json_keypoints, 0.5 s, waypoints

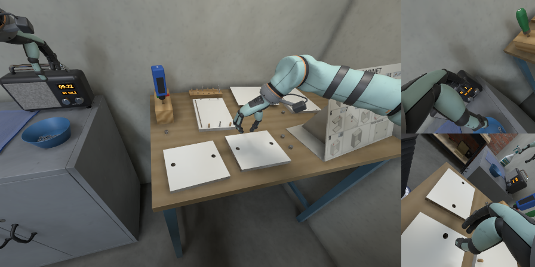R 511 -274 111, -2 -11 -99, 27 96 -11, 20, tips 13 23 104, 18 55 105, 4 55 105. L 702 273 252, 2 0 -100, -100 2 -2, 62, tips 13 -2 105, 18 -77 106, 3 -76 105. Base. Head -14 32. Camera 179 -22 440, 71 -20 -68, -24 -97 5
{"right": {"points": [513.8, -260.0, 230.2, 506.0, -292.5, 113.2, 516.6, -254.6, 108.7], "thumb": [12.8, 23.2, 104.3], "index": [17.8, 55.3, 105.1], "middle": [3.7, 55.3, 105.4]}, "left": {"points": [700.4, 273.9, 371.9, 661.1, 274.2, 251.2, 743.5, 272.6, 252.5], "thumb": [12.9, -1.7, 104.6], "index": [17.5, -76.9, 105.5], "middle": [3.4, -76.5, 105.5]}, "base": [0.0, 0.0, 0.000], "head": [-0.245, 0.563]}

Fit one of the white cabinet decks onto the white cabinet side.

{"right": {"points": [514.0, -231.2, 154.0, 513.4, -267.8, 38.0, 513.7, -228.5, 32.4], "thumb": [12.3, 23.3, 104.0], "index": [17.8, 55.2, 104.8], "middle": [2.8, 56.0, 104.9]}, "left": {"points": [700.7, 274.1, 371.7, 661.2, 274.4, 251.1, 743.8, 272.8, 252.3], "thumb": [13.5, -1.4, 104.5], "index": [17.6, -77.2, 105.5], "middle": [3.4, -76.7, 105.5]}}
